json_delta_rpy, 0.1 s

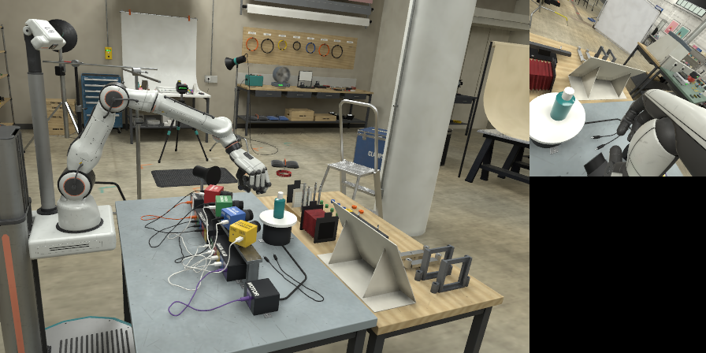R 718 -166 256, 4 -3 -100, 68 -73 5, 10, tips 24 44 154, 25 89 157, 9 62 105, -14 57 94, -30 55 85. Base. Camera 127 -1577 836, 39 87 -31, 92 -39 8

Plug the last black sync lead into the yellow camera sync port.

{"arm": {"position": {"x": 7.0, "y": -17.2, "z": 3.0}, "rotation": {"roll": 0.3, "pitch": 0.3, "yaw": 4.0}}}
